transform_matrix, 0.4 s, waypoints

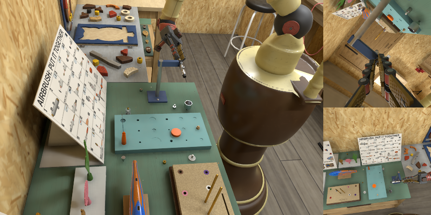R 439 -1 171, -7 100 -1, -72 -5 -69, 8. Base. Camera 635 854 713, -13 -72 -68, -99 9 10
matrix: 0.689 -0.721 -0.068 0.439 0.040 -0.055 0.998 -0.001 -0.723 -0.690 -0.009 0.171; gripper: 0.008
base: 0.000 0.000 0.000

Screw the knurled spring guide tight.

matrix: 0.686 -0.724 -0.064 0.440 0.041 -0.050 0.998 0.000 -0.726 -0.687 -0.005 0.172; gripper: 0.018
